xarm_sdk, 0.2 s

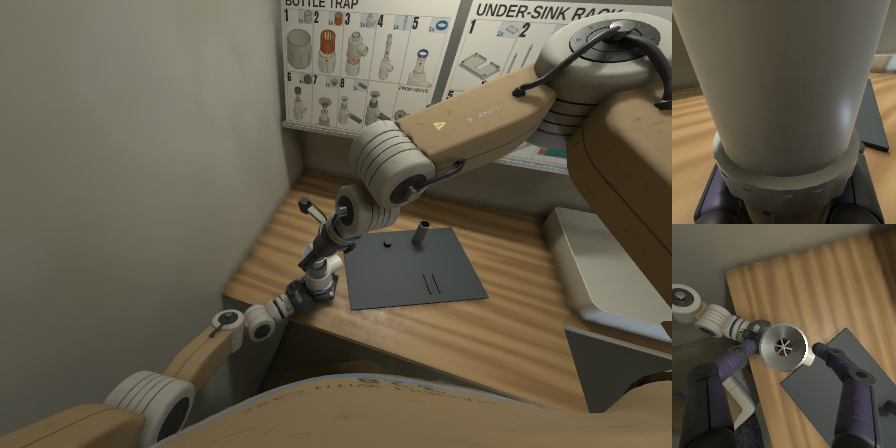R 371 1 207, 31 33 -89, 73 -68 1, 66, tips 0 -41 146, 0 41 146. L 399 -37 26, 50 -86 -6, -86 -50 0, 1, tips 0 14 140, 0 -4 141. Base. Camera 93 -9 638, 63 -8 -77, -12 -99 0
right.set_servo_cartesian([370.7, 1.0, 207.3, 179.5, -26.9, 47.0])
right.set_gripper_position(445)
right.move_thumb(0.0, -41.5, 146.2)
right.move_index(0.0, 41.2, 146.5)
left.set_servo_cartesian([399.0, -37.1, 26.2, 177.7, -86.3, -57.6])
left.set_gripper_position(9)
left.move_thumb(0.0, 13.7, 140.0)
left.move_index(0.0, -4.1, 140.5)
base.move(0.0, 0.0, 0.0)

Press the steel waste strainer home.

right.set_servo_cartesian([370.4, 1.5, 200.2, 179.6, -27.0, 47.0])
right.set_gripper_position(443)
right.move_index(0.0, 40.8, 146.4)
left.set_servo_cartesian([398.7, -36.8, 25.9, 177.3, -86.4, -57.2])
left.set_gripper_position(0)
left.move_thumb(0.0, -6.2, 129.2)
left.move_index(0.0, 10.5, 134.9)
base.move(0.2, 0.0, 0.0)
